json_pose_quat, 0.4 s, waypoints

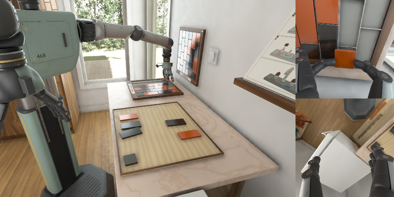R 469 -289 290, 0 0 -100, 0 100 0, 126, tips 0 -75 145, 23 74 147, 0 74 147, -23 74 147. L 300 830 49, 3 -3 -100, -71 71 -4, 42, tips 0 31 130, 23 -98 133, 0 -29 131, -23 -100 131. Base. Camera 860 -426 520, -46 77 -44, 86 51 0
{"right": {"position": [0.469, -0.289, 0.290], "rotation": [0.001, 0.000, -1.000, 0.000], "gripper": 0.126, "thumb": [0.000, -0.075, 0.145], "index": [0.023, 0.074, 0.147], "middle": [0.000, 0.074, 0.147], "ring": [-0.023, 0.074, 0.147]}, "left": {"position": [0.300, 0.830, 0.049], "rotation": [0.008, -0.383, 0.924, -0.018], "gripper": 0.042, "thumb": [0.000, 0.031, 0.130], "index": [0.023, -0.098, 0.133], "middle": [0.000, -0.029, 0.131], "ring": [-0.023, -0.100, 0.131]}, "base": [0.000, 0.000, 0.000]}

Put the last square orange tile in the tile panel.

{"left": {"position": [0.299, 0.833, 0.033], "gripper": 0.027, "thumb": [0.000, 0.020, 0.125], "index": [0.023, -0.100, 0.132], "middle": [0.000, -0.011, 0.124], "ring": [-0.023, -0.102, 0.129]}}
